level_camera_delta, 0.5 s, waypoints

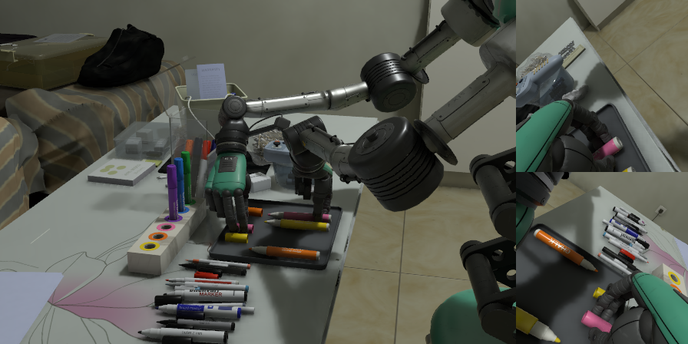R -31 546 1184, 14 99 -2, -20 0 -98, 12, tips 15 34 124, 23 61 125, 7 61 125, -10 40 61, -21 40 55. L 122 546 1228, 0 100 0, -24 0 -97, 12, tips 15 -34 124, 23 -62 125, 7 -61 125, -10 -40 62, -21 -39 56. Base. Camera 1016, 0 35 94, 100 0 0

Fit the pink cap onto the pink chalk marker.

R503471502492511503488t501514495i499493498m500493497r500501496l500501497 L493470469508499498488t501485495i499508498m499508497r500499496l500499497 B500500500
